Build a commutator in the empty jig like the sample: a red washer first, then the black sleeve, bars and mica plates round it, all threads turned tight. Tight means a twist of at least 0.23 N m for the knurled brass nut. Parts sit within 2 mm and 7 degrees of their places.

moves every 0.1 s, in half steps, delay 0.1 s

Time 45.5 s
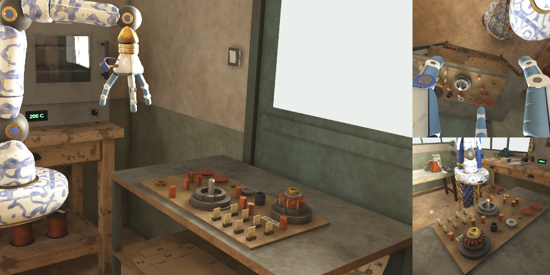C513 R443558596500600499466501594142t500418647i571541647m429541647e362496592

hold
B502498502
B508494507
B517489514
B525483522
B532478528
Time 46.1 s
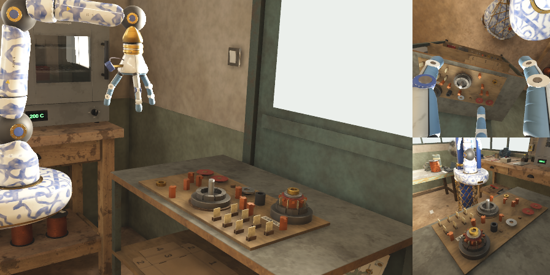C513 R448558598500600499463501593142t500418647i571541647m429541647e365496591

B538474533
B542472536
B545470539
B546469540
B546469540
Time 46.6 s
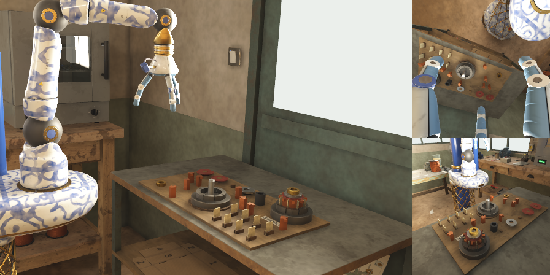C513 R473558607500600499450501587142t500418647i571541647m429541647e394496589

B544471538
B540474534
B534477529
B527481524
B520486518
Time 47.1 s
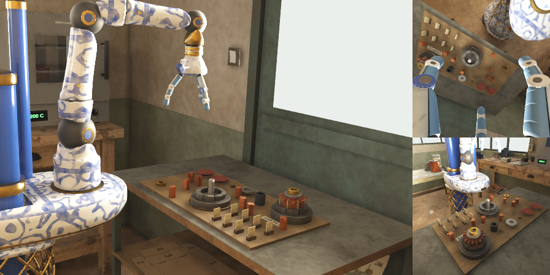C513 R493558618500600499440500580142t500418647i571541647m429541647e417496591

B512492510
hold
hold
hold
hold
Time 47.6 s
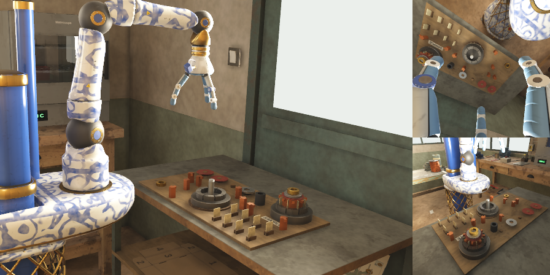C513 R496558620500600499439501579142t500418647i571541647m429541647e420496591

hold
hold
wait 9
R505500510t500502500i499499500m501499500
R509506525500502500500t500507500i494497500m506497500
R517530543500504500500t500512500i490494500m510494500
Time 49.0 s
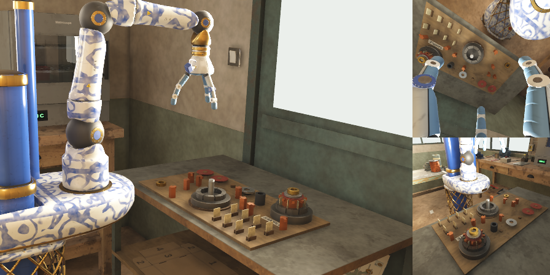C513 R497559622500600499440500580142t500421647i568539647m432539647e421496593

R523558556500506500500t500511500i490495500m510495500
R529582569500508500500t500508499i491495499m509495499
R531594579500510500500t500506500i491495500m509495500
R532598582503514499500t500505500i491494500m509494500
R532600582503514499500t500506500i496497500m504497500
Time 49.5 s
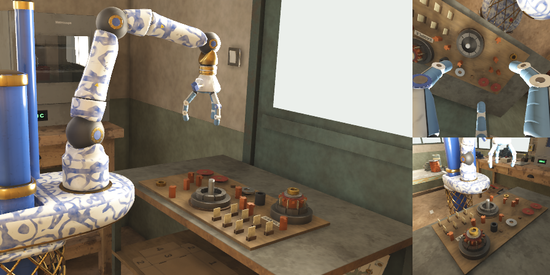C513 R504579640499600499446501584109t500435647i553531647m447531647e432500609

R532602582503516499500t500507500i496498500m504498500
R533600584501516498500i500500499m500500499
R533602584501516498500t500499500i494497500m506497500
R533602584503514499500t500498500i498499500m502499500e545562578
R534600582503514497500t500503500
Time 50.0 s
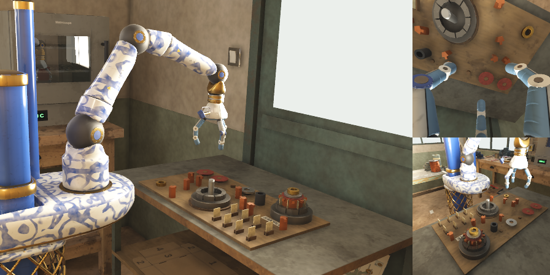C513 R513606662499600499458501591098t500440647i548528647m452528647e445514630

R532598582503512497500t500505500i496497500m504497500
R528592571503510499500t500503500i501500500m499500500
R524584559503508499500t500501500i498499500m502499500
R515566538i502501500m498501500
R507546520503502499500t500501500
